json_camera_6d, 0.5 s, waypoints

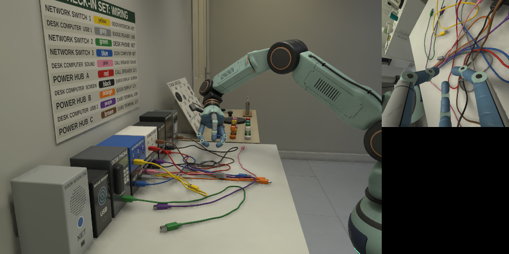R 77 50 1071, -2 78 -63, -8 63 78, 29, tips 0 -22 147, 19 11 147, -19 11 147. Base. Camera 381, -1 -98 -22
{"arm": {"position": [0.077, 0.050, 1.071], "rotation": [-0.997, -0.065, -0.050, -0.080, 0.626, 0.776], "gripper": 0.029, "thumb": [0.000, -0.022, 0.147], "index": [0.019, 0.011, 0.147], "middle": [-0.019, 0.011, 0.147]}, "base": [0.000, 0.000, 0.000]}

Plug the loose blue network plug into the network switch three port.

{"arm": {"position": [0.111, 0.070, 1.024], "rotation": [-0.784, 0.111, -0.611, -0.418, 0.632, 0.652], "gripper": 0.029, "thumb": [0.000, -0.022, 0.146], "index": [0.020, 0.011, 0.147], "middle": [-0.020, 0.012, 0.147]}, "base": [0.000, 0.000, 0.000]}
